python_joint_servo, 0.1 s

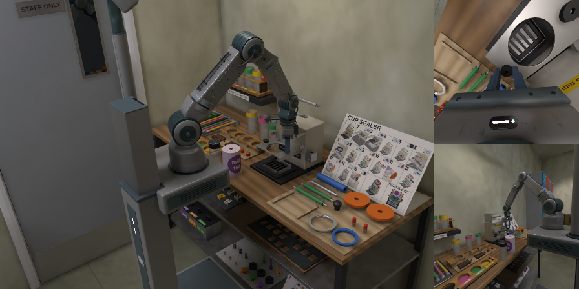R joints 19 39 13 111 -17 33 -132, 529 -71 909, -1 -1 -100, 66 75 -2, 26. Torso joints 589. Base. Camera -618 -1255 1785, 49 75 -46, 82 -57 -7
arm.servo_j([0.329, 0.683, 0.234, 1.934, -0.296, 0.570, -2.311])
arm.gripper.move(0.026)
torso.move(0.589)
base.move(0.000, 0.000, 0.000)

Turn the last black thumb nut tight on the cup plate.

arm.servo_j([0.325, 0.683, 0.228, 1.935, -0.289, 0.569, -2.295])
arm.gripper.move(0.023)
